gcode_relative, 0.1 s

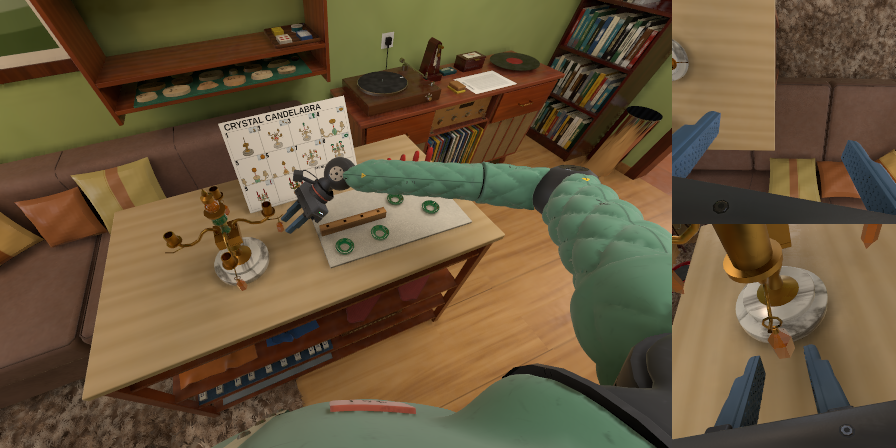R 651 9 105, -18 78 -60, 97 23 0, 36. L 539 598 556, 0 0 -100, 0 100 0, 110. Base. Head -9 50. Camera 136 -66 706, 63 -8 -78, -16 -99 -3

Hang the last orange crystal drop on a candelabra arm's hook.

G4 P0
